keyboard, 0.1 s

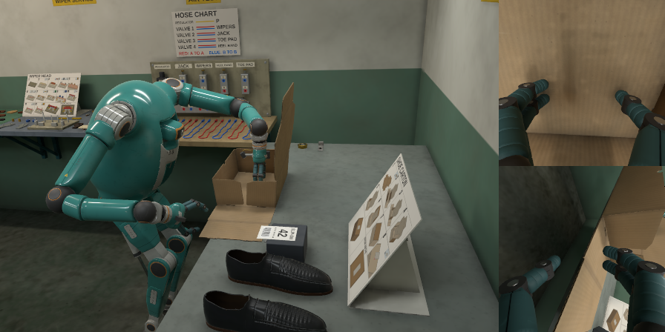R -222 720 1316, 62 49 61, 35 -87 34, 60, tips 0 -39 146, 12 37 147, -12 38 147. L 9 717 1623, -1 100 -1, 22 1 98, 94, tips 0 57 145, 12 -54 146, -12 -55 146. Base. Camera 735, -2 37 93, 100 6 0

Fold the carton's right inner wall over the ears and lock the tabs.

R> d2 x1 L> w1 x2 index 0 0 1
